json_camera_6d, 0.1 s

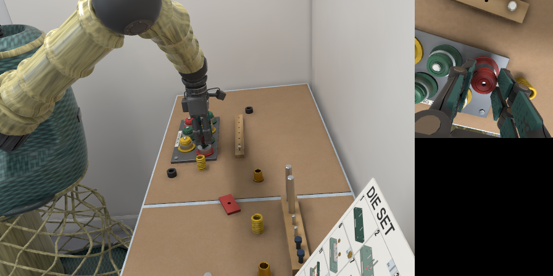R -12 -7 1248, 13 86 49, -6 50 -87, 34. Base. Camera 676, -13 -86 -49
{"arm": {"position": [-0.012, -0.007, 1.248], "rotation": [0.990, -0.086, -0.114, -0.056, 0.496, -0.867], "gripper": 0.034}, "base": [0.000, 0.000, 0.000]}

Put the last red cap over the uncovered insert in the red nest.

{"arm": {"position": [-0.013, -0.003, 1.250], "rotation": [0.990, -0.083, -0.112, -0.056, 0.497, -0.866], "gripper": 0.029}, "base": [0.000, 0.000, 0.000]}
